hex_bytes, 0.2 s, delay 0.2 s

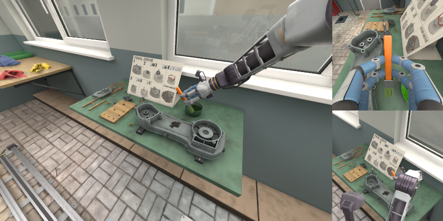R 100 334 519, -72 63 28, 40 5 91, 9, tips 18 -11 146, 18 14 146, -18 14 146, -18 -11 145. Base. Head 29 39. Camera 491, 0 63 78, 100 0 0

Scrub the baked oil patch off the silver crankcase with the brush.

85659C83A800800800FFF800800800800800800800800800800800800800800800800800
